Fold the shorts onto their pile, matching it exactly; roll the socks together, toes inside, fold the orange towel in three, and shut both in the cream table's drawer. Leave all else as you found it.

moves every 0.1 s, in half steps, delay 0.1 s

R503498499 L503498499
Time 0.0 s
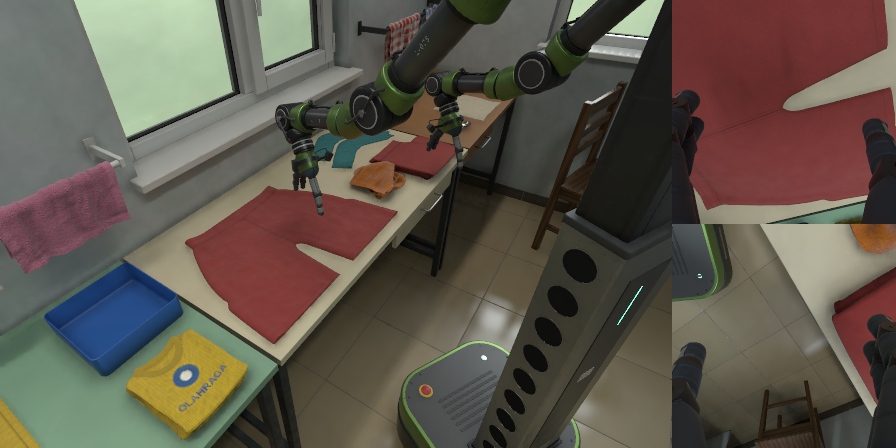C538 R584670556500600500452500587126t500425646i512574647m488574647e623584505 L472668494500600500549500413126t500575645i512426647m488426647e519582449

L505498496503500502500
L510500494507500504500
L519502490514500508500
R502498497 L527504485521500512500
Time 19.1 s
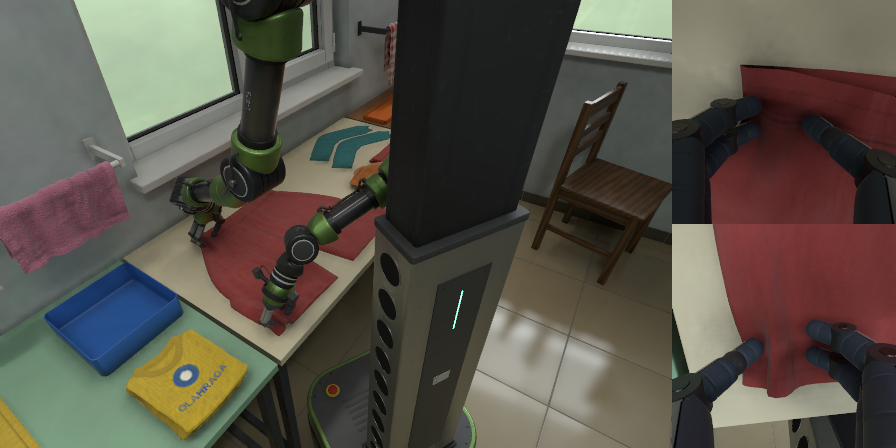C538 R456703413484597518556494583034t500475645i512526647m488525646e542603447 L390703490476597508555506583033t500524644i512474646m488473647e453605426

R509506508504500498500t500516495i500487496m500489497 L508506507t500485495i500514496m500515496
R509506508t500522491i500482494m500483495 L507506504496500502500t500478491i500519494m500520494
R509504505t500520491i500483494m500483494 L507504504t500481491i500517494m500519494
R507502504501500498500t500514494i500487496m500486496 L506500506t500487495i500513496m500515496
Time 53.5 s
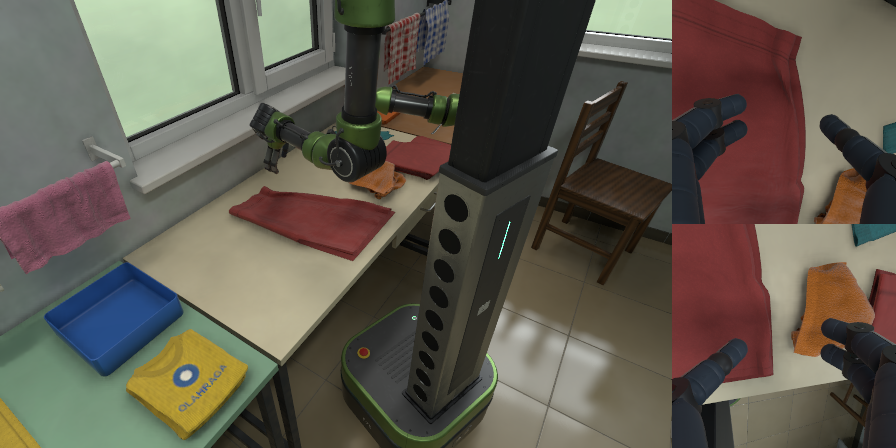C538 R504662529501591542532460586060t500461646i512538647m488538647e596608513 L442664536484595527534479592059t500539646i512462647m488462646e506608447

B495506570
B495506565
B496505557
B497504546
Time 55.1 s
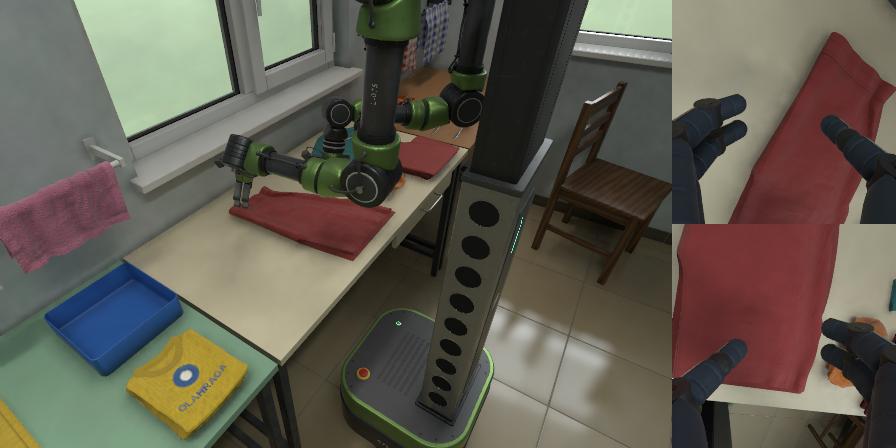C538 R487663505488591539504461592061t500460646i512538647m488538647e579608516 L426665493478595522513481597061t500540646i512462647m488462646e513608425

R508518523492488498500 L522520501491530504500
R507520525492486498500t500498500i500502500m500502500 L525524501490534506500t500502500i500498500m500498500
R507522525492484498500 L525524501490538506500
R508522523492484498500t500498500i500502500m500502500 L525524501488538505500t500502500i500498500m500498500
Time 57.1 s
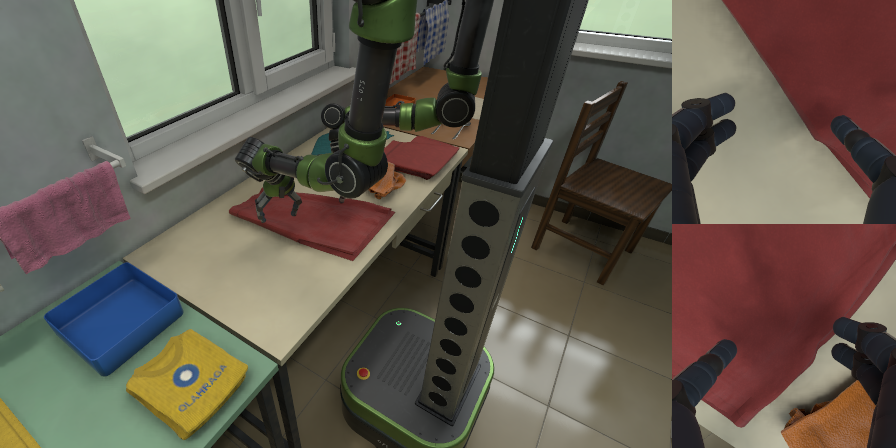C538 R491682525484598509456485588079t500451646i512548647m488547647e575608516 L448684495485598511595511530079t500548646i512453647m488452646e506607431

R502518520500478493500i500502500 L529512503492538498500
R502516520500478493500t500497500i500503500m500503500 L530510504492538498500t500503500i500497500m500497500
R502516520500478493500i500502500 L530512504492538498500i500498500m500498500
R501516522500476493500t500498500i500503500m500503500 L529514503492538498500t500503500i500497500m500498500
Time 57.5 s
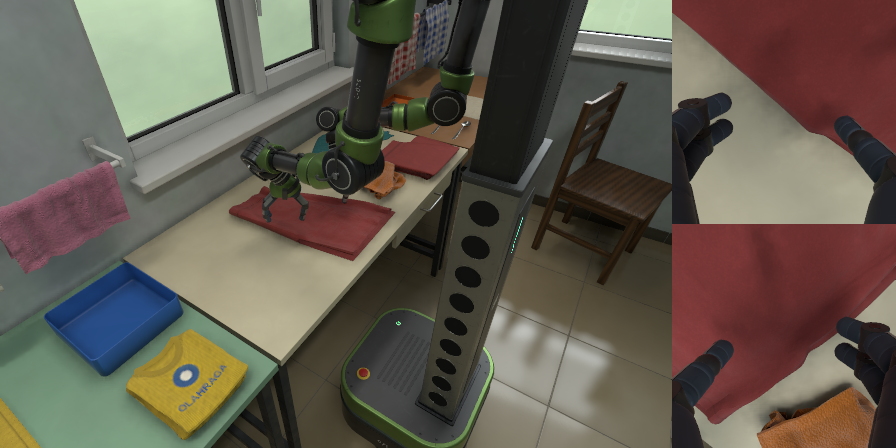C538 R491686529488599507443487581084t500449646i512550647m488550647e570608517 L453687495489599509599511506085t500551646i512450647m488450646e504607434

R501518519500476493500i500502500m500502500 L527514502492538498500i500498500
R499518518500478493500t500498500i500503500m500502500 L526514503492538498500t500502500i500497500m500497500
R500520516500478493500i500502500m500502500 L526514503492538498500i500498500m500498500
R498520515500478493500t500498500 L524516502492538498500t500502500m500498500
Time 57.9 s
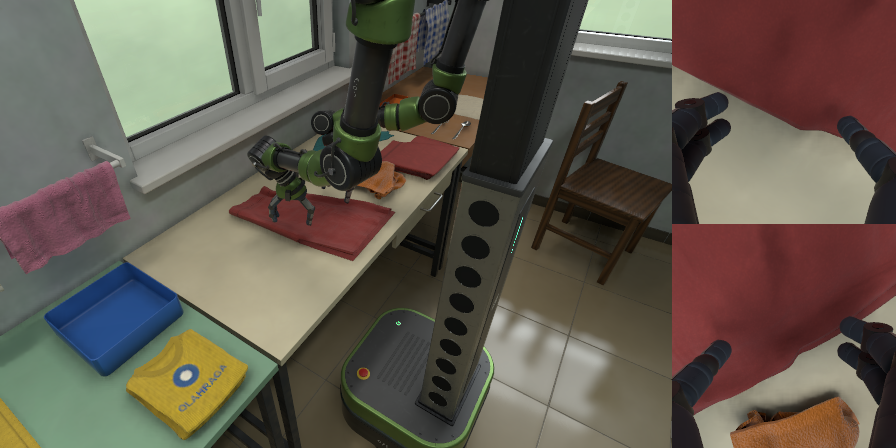C538 R491689532491600505431491572089t500447646i512553647m488552647e564607519 L458690496492599506598509481089t500554646i512447647m488448646e503607437

R497522512500478493500 L521518503493536496500
R496522511498478492500 L519522504492536493500
R497524510496480491500 L517524503492534493500
R496524507496484491500 L515524502492532493500
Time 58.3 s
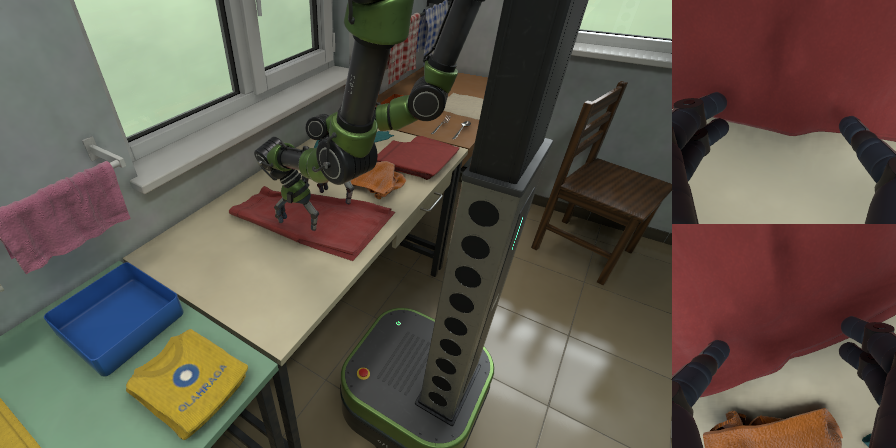C538 R490694535496600502422495562091t500445646i512553647m488553647e557606521 L461694496496600503591505459091t500555646i512447647m488447647e501606441

R497520505497488494500 L511518502494526494500
R499514502498492496500 L508514502496518495500
L505508499499510497500
R500502500500498500500
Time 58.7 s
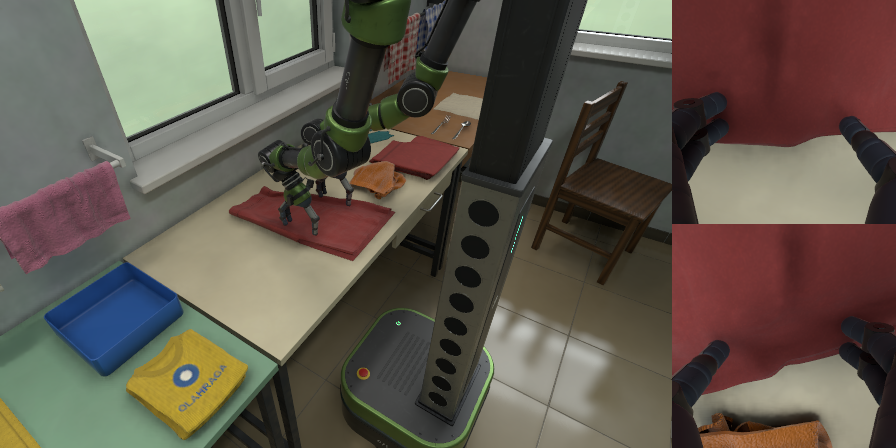C538 R489697536500600500417500556091t500445646i512553647m488553647e550604523 L463697497500600500584500445092t500555646i512447647m488447647e498604446

hold
hold
hold
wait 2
R503498499
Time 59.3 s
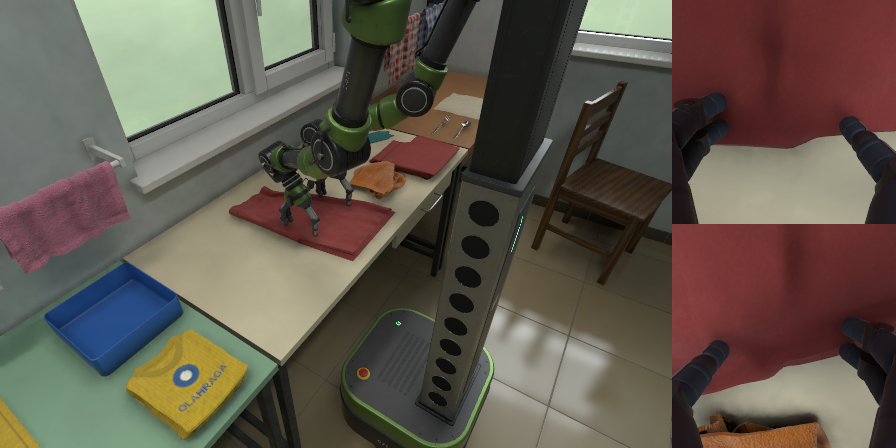C538 R489698536500600500417500556091t500445646i512553647m488553647e549604524 L463698497500600500583500444092t500555646i512447647m488447647e498604446

L501500498
hold
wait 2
R501502498 L500500500
R500504500 L500502500
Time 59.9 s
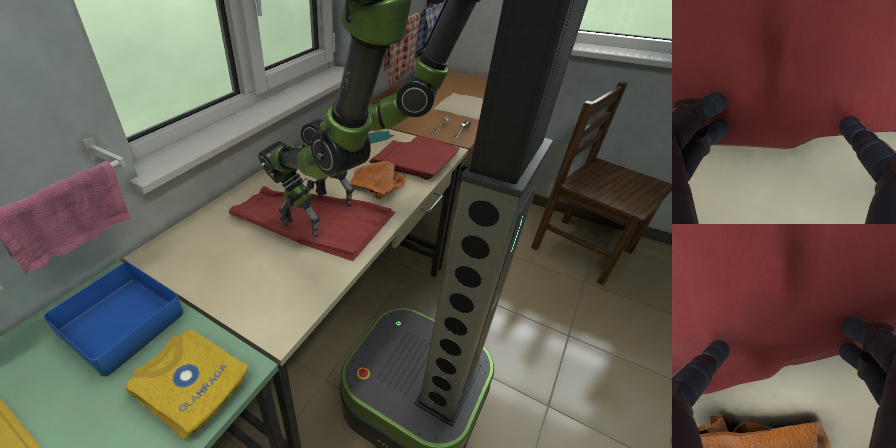C538 R489698536500600500417500556091t500445646i512553647m488553647e550604523 L463698497500600500583500444092t500555646i512447647m488447647e497604446

R500506500 L501506498
R503508499 L503510499
R503512499 L503512499
R503514499 L503514499
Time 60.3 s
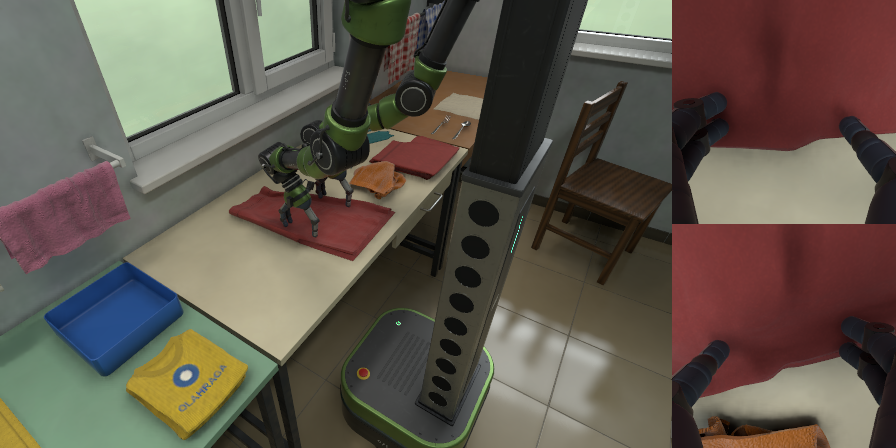C538 R489699536500600500417500556091t500445646i512553647m488553647e548603524 L463699497500600500583500444092t500555646i512447647m488447647e497603447

R501514498 L502514497
R501514498 L501514498
R501512498 L501512498
R501512498 L500512500
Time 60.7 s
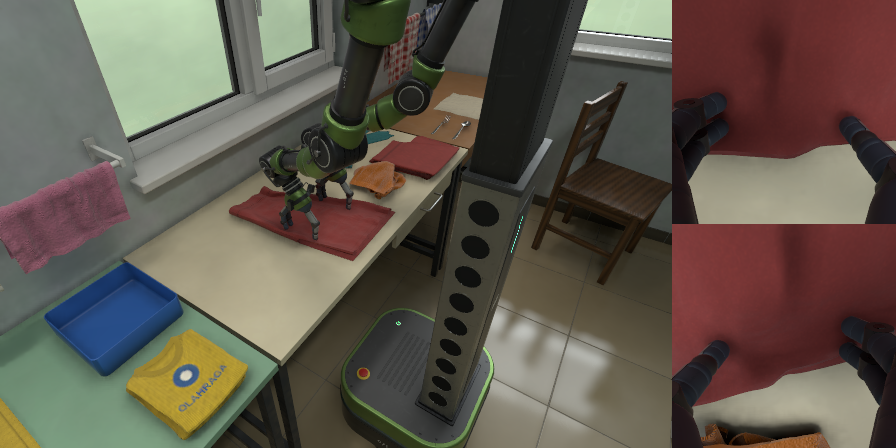C538 R489702536500600500417500556091t500445646i512553647m488553647e547603524 L463702497500600500583500444092t500555646i512447647m488447646e496603448

R503508499 L503510499
R503506499 L503506499
Li500499500m500499500
Rm500501500 L501504498500500500500i500499500
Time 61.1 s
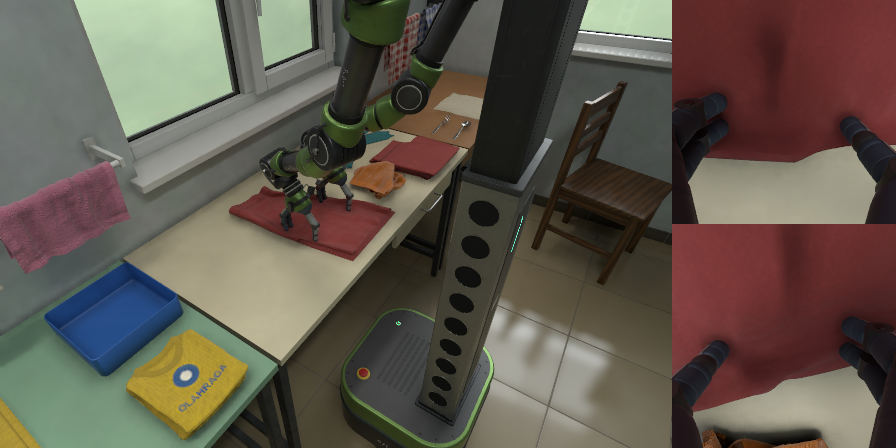C538 R489703536500600500417499556091t500445646i512554647m488554647e546602525 L463703497500600500583501444092t500556646i512447647m488447646e495602449

R501504498500500500500i500501500 Lt500499499i500499500
Rt500499499
L503504499i500498500
R503504499t500502500i500498500m500498500 Lt500498500i500500501m500501500
Rt500506500i500495500m500495500 Lt500494501i500504501m500504501
Rt500512501i500490501m500491501 Lt500491501i500507500m500507500
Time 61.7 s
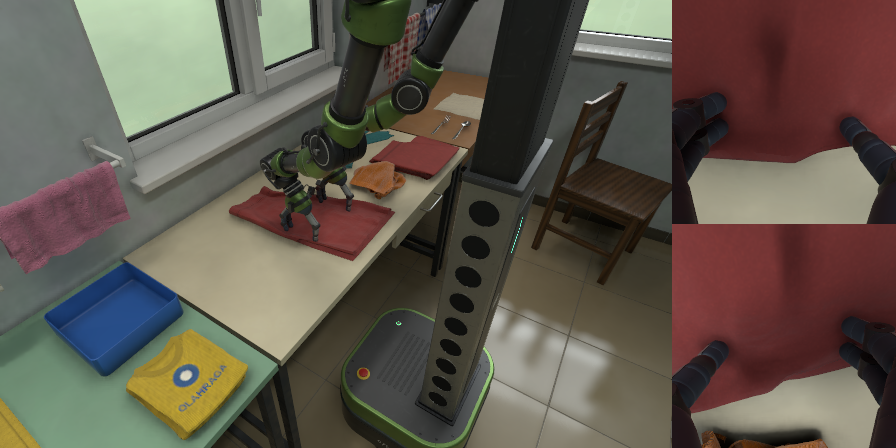C538 R489703536499600501417499556090t500446645i512553646m488553647e546602525 L463703497499600501583501444090t500555645i512447647m488447646e495603449

Rt500514500i500489500m500490500 Lt500491501i500507500m500507501
Ri500490500m500490500 Lt500491500i500508500m500508500
Ri500492500m500492500 Lt500489500i500510500m500510500
Rt500505500i500494500m500494500
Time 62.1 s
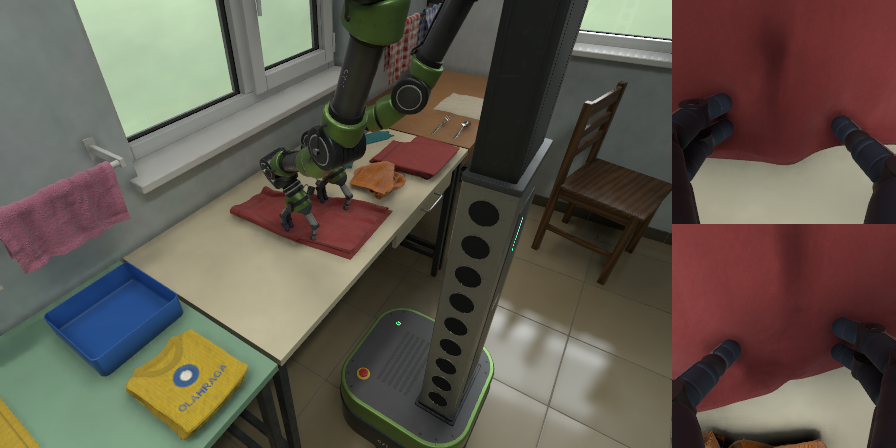C538 R489703536499600500417499556073t500456645i512546646m488546647e546602525 L463703497499600501583501444078t500547645i512452646m488451647e495602449

Rt500502500i500496500m500497500 Li500508500m500508500
Rt500498500i500501500m500501500 Li500507500m500507500
R503504499t500495500i500503500m500503500
Rt500494500i500503500m500503500 Lt500498500m500504500
Ri500503500m500503500 Li500504500
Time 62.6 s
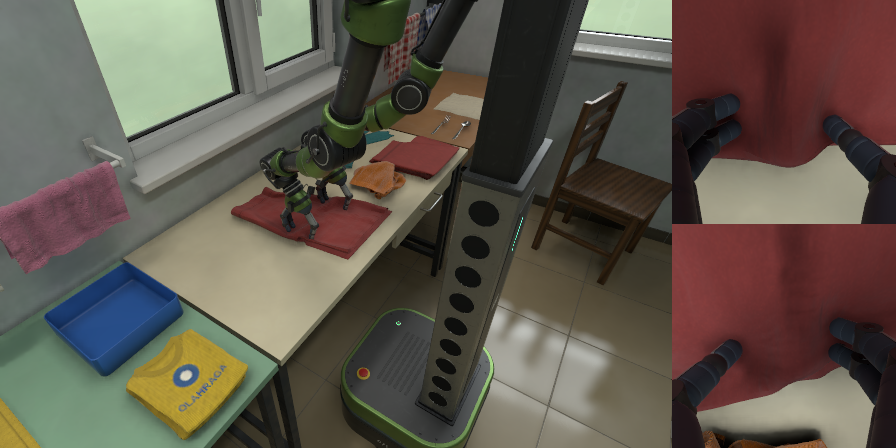C538 R489703536499600500417499556072t500455645i512545646m488545646e546602525 L463703497499600501583501444066t500541646i512458646m488458646e495602449

Rt500495501i500504501m500503501 Lt500499500i500503500
Rm500503501
Rt500500501i500501501m500501501 Lm500502500
Rt500504500i500497500m500497500 Lt500501500i500501500m500501500
Rt500511499i500492499m500492499 Lt500503500i500499500m500499500
Rt500518498i500486499m500486499 Lt500504500i500498500m500497500
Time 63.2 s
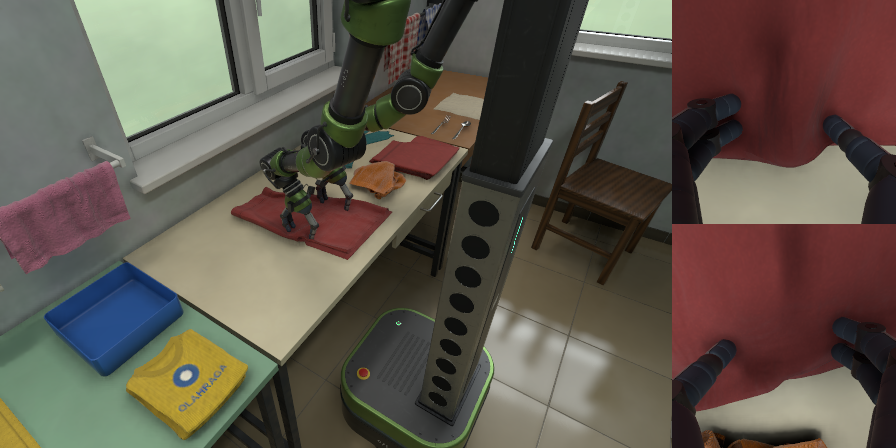C538 R489703536499600500417499556077t500452646i512546647m488546647e546602525 L463703497499600501583501444067t500542645i512457646m488458646e495602449

Rt500519498i500485499m500485499 Lt500505500i500498500
Li500498501
Ri500491500m500491500 Lt500504500i500498501m500497501
Rt500503500i500493500 Li500498501
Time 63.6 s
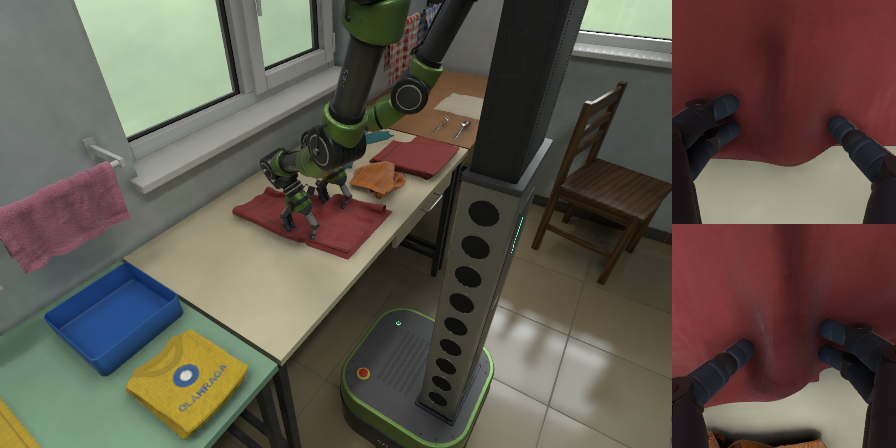C538 R489703536499600500417499556047t500470644i512534646m488533646e546602525 L463703497499600501583501444072t500545645i512456646m488457646e495602449

Lt500500501i500500501m500500501
Rt500497501i500499500m500501500 Lt500495500i500504500m500504500
Rt500491502i500507501m500507501 Lt500489500i500508500m500508500
Rt500486502i500511501m500512501 Lt500484498i500511499m500512499
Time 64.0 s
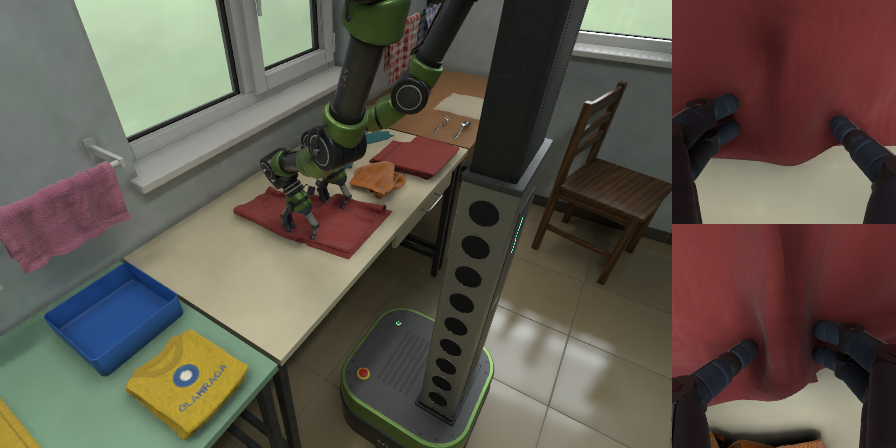C538 R489703536499600500417499556044t500470644i512531646m488531646e546602525 L463703497499600501583501444071t500545646i512457647m488457647e495603449

Rt500486501i500512501m500512501
Rt500488500i500510500m500511500 Lt500492499i500509499m500509499
Rt500491500i500508500m500509500 Lt500496500i500507500m500507500
Ri500507500
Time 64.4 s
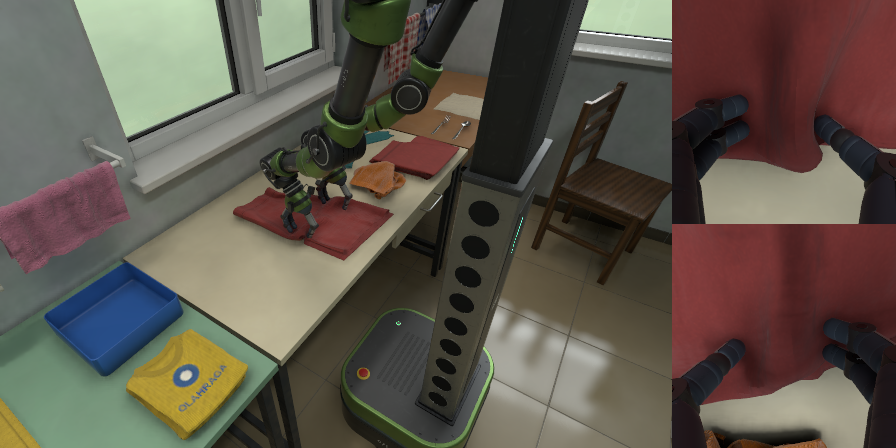C538 R489703536499600500417499556068t500457645i512541646m488541646e546602525 L463703497499600501583501444050t500532644i512465646m488466646e495602449

Rt500498500i500502500m500502500 Lt500499500
Rt500507500i500494500m500494500 Lt500502500i500501500m500500501
Rt500517498i500486499m500486499 Lt500506501i500496501m500495501
Rt500526496i500480498m500479498 Lt500509501i500493501m500492501
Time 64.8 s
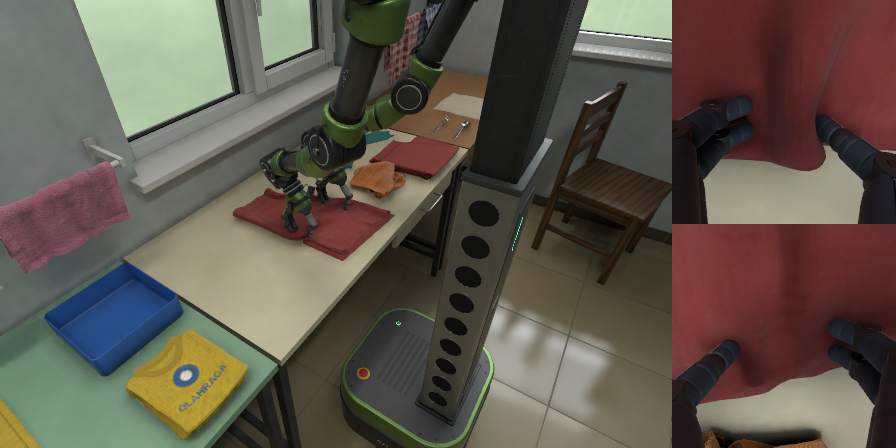C538 R489703536499600500417499556069t500456645i512542646m488543646e546602525 L463703497499600501583501444048t500533645i512467646m488468646e495602449

Rt500523496i500482498m500481498 Lt500509501i500493501
Rt500514498i500487499 Lt500507500i500493500m500492500
Rt500505500i500492500m500492500 Lt500505500i500493500m500492500
Rt500501501 Lt500504500
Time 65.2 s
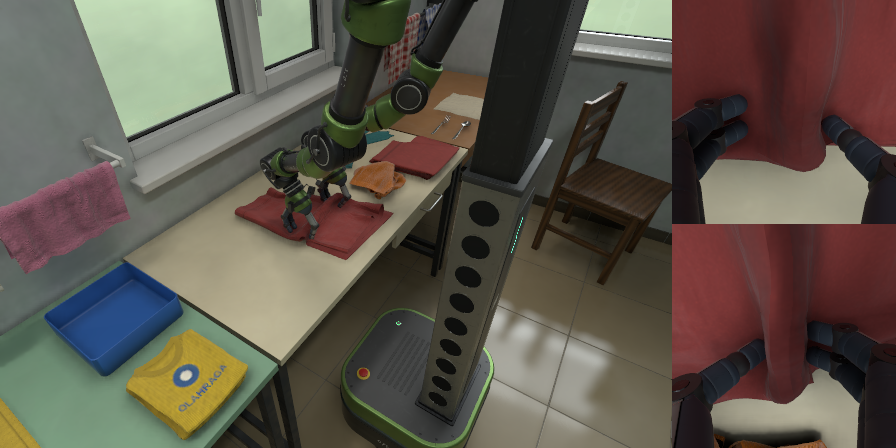C538 R489704536499600500417499556027t500480642i512524645m488524645e546602525 L463703497499600501583501444062t500541645i512462646m488462646e495603449

Rt500499502m500498501 Lt500501500i500498500m500498500
Rt500495502i500502501m500503501 Lt500495500i500504500m500504500
Rt500488502i500510501m500510501 Lt500488499i500509500m500510500
Rt500483501i500515501m500515501 Lt500482497i500514499m500514499
Rt500484501i500515501m500515501 Li500513499m500513499
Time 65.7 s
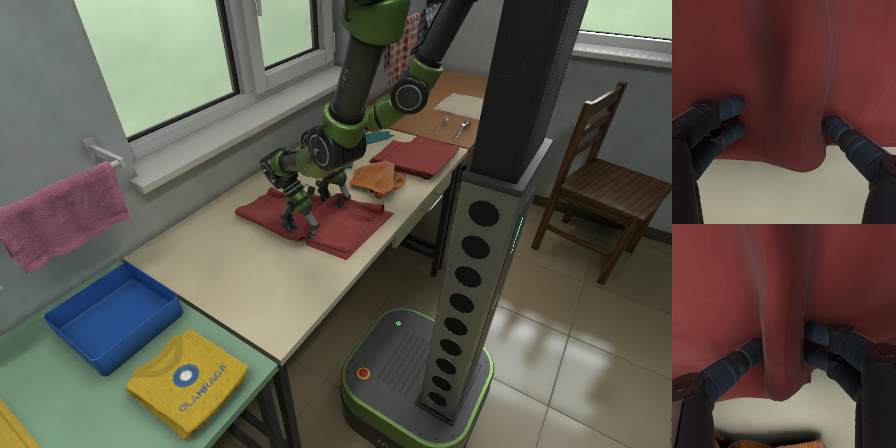C538 R489703536499600500417499556031t500476644i512524645m488524646e546602525 L463703497499600501583501444060t500539645i512462646m488462646e495602449

Rt500486501i500513501m500513501 Lt500491499
Rt500489501i500510501m500510501 Li500506500m500506500
Ri500508501m500508501 Lt500499501
Rt500497500i500503500m500503500 Lt500500501m500502501
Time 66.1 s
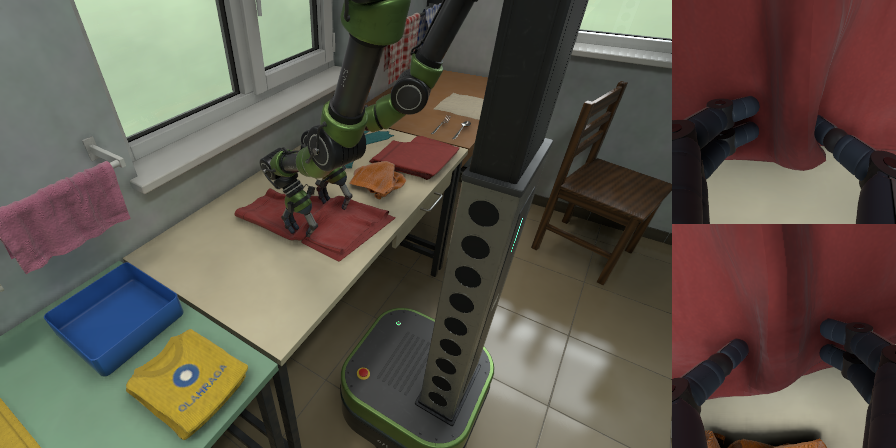C538 R489703536499600500417499556060t500461645i512538646m488538646e546602525 L463703497499600501583501444036t500526643i512473645m488473645e495602449

Rt500508500i500495500m500495500 Lt500503501i500500501m500499501
Rt500518497i500487498m500487498 Lt500507501i500495501m500494501
Rt500527494i500479497m500480497 Lt500510501i500492501m500491501
Rt500524494i500481497m500481497 Lt500509501i500491501m500491501
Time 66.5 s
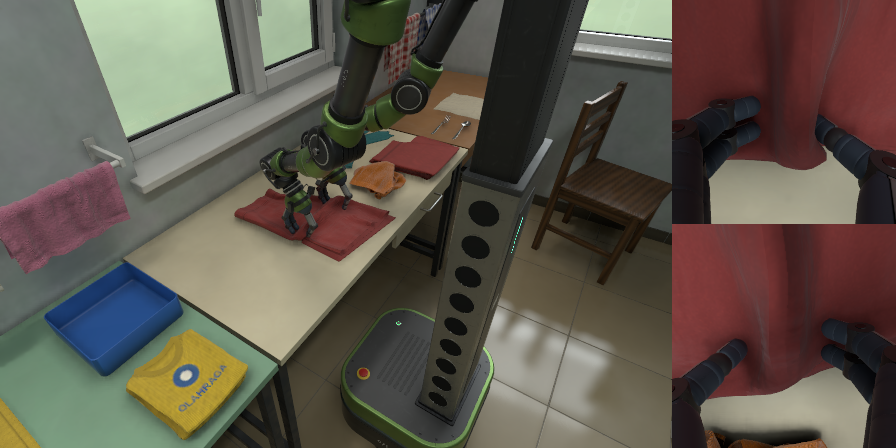C538 R489703536499600500417499556055t500464645i512536646m488536646e546602525 L463703497499600501583501444038t500528644i512473646m488473646e495602449

Rt500513497 Lt500508501i500491501m500491501
Rt500503501i500494500m500494500 Li500492501m500491501
Rt500498503i500498501m500498501 Lt500504501i500492501
Rt500497503 Lt500501500i500497500m500498500
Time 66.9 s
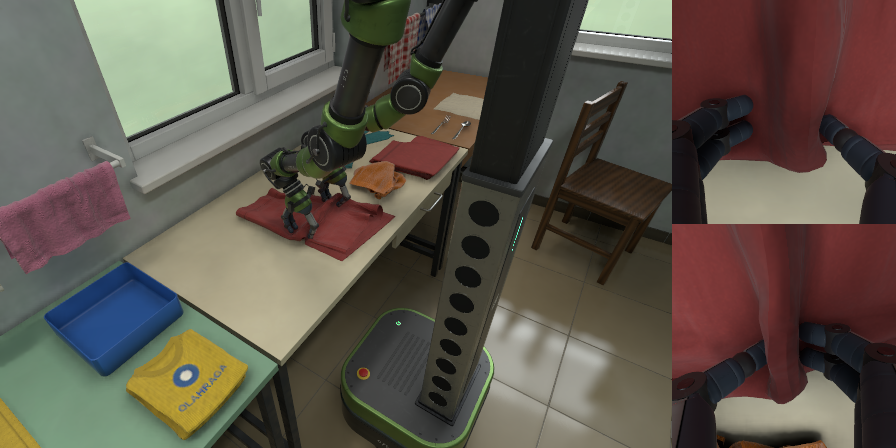C538 R489704536499600500417499556017t500485641i512519644m488519644e545602525 L463703497500600501583501444055t500537646i512466646m488465646e495603449

Rt500494503i500503502m500503502 Lt500495499i500504500m500504500
Rt500487503i500510502m500510502 Lt500488498i500510499m500510499
Rt500484503i500514502m500514502 Lt500482496i500514498m500515498
Rt500484501i500514501m500514501 Li500513498
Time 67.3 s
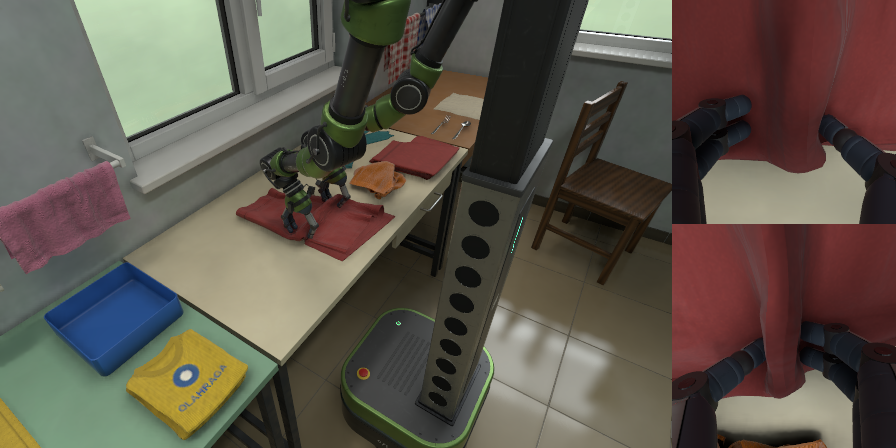C538 R489703536499600500417499556023t500480644i512521645m488520645e546602525 L463703497499600501583501444050t500534645i512467646m488467646e495602449

Rt500487501i500512501m500512501 Lt500491499i500509499
Rt500489501i500509501m500509501 Lt500498501i500505500m500505500
Rt500492501i500508501m500507501 Lt500501502i500502501m500502501
Rt500497501i500503501m500503501
